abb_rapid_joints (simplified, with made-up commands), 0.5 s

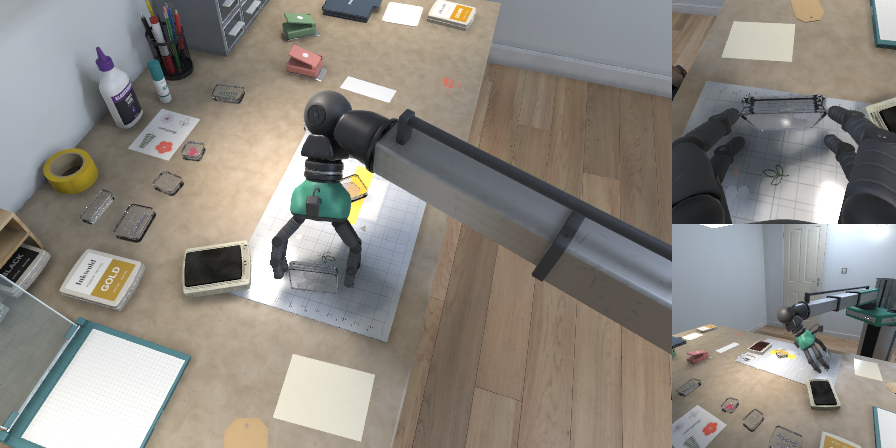R joints -25 235 237 38 -110 -23, 775 498 35, -55 37 -74, 56 83 0, 96, tips 18 -56 147, 18 56 146, -18 56 147, -18 -56 147. Torso joints 648. Camera 416 642 714, 52 -26 -82, -45 -89 0
MoveAbsJ [-25.2,235.2,236.8,37.7,-109.9,-23.5], v10, fine, tool0;
g_MoveTo 95.6;
Set_thumb [18.4,-55.9,146.7];
Set_index [18.4,55.6,146.5];
Set_middle [-18.4,55.6,146.9];
Set_ring [-18.4,-55.8,146.8];
Set_torso [647.9];

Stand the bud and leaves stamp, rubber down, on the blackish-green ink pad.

g_MoveTo 72.5;
Set_thumb [18.4,-42.5,146.7];
Set_index [18.4,44.0,146.5];
Set_middle [-18.4,45.0,146.9];
Set_ring [-18.4,-44.7,146.8];
Set_torso [645.7];
